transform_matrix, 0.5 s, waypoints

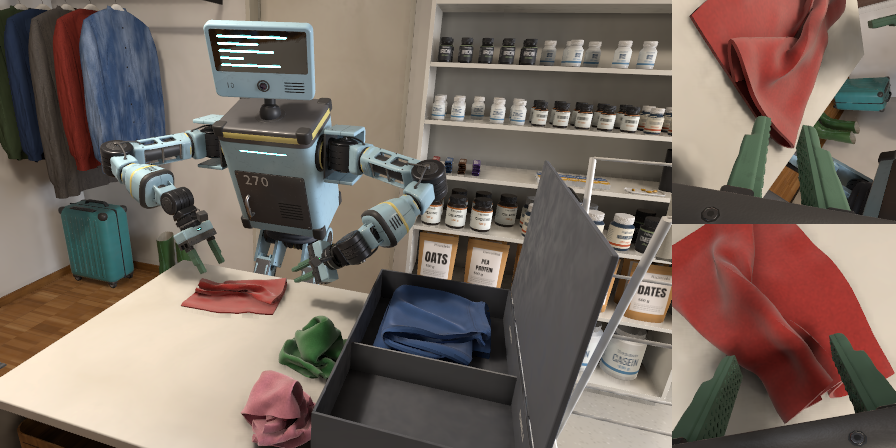R 452 -23 898, 8 53 -84, 99 -14 0, 68. L 404 231 890, -10 -81 -58, -51 -45 73, 22. Base. Camera 1453 667 1467, -90 -28 -35, -31 95 4
right matrix: 0.118 0.990 0.077 0.452 0.834 -0.141 0.533 -0.023 0.539 0.002 -0.842 0.898; gripper: 0.068
left matrix: 0.851 -0.515 -0.103 0.404 -0.373 -0.454 -0.809 0.231 0.370 0.727 -0.578 0.890; gripper: 0.022
base: 0.000 0.000 0.000

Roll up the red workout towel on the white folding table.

right matrix: 0.271 0.951 0.151 0.490 0.836 -0.310 0.453 -0.045 0.477 0.003 -0.879 0.927; gripper: 0.082
left matrix: 0.850 -0.516 -0.103 0.404 -0.373 -0.454 -0.809 0.231 0.371 0.726 -0.579 0.891
